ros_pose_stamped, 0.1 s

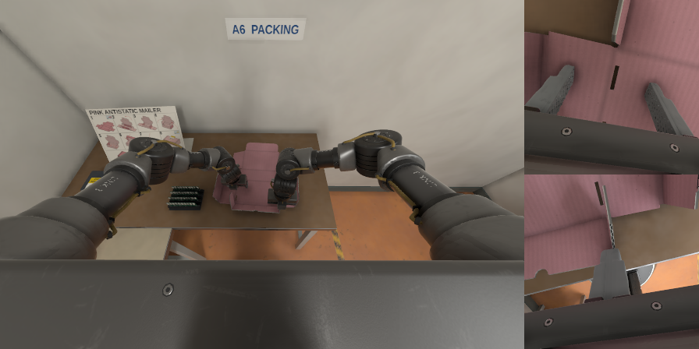R 415 -77 882, 1 0 -100, -7 -100 0, 0. L 557 127 817, 25 -2 -97, -7 -100 0, 84. Base. Head 0 58. Camera 112 0 1619, 54 0 -84, 0 -100 0
right_pose: {position: {x: 0.4153, y: -0.0775, z: 0.8821}, orientation: {x: 0.999, y: -0.036, z: 0.004, w: 0.000}}
right_gripper: {position: 0.0000}
left_pose: {position: {x: 0.5566, y: 0.1271, z: 0.8166}, orientation: {x: 0.991, y: -0.037, z: 0.125, w: 0.005}}
left_gripper: {position: 0.0841}
base: {forward: 0.0000, left: 0.0000, turn_left: 0.000}
head: {pan: 0.002, tilt: 1.010}

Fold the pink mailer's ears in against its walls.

right_pose: {position: {x: 0.4452, y: -0.0769, z: 0.8790}, orientation: {x: 0.999, y: -0.036, z: -0.007, w: 0.000}}
left_pose: {position: {x: 0.5576, y: 0.1282, z: 0.8029}, orientation: {x: 0.992, y: -0.039, z: 0.122, w: 0.002}}
left_gripper: {position: 0.0845}
base: {forward: 0.0001, left: 0.0000, turn_left: 0.000}
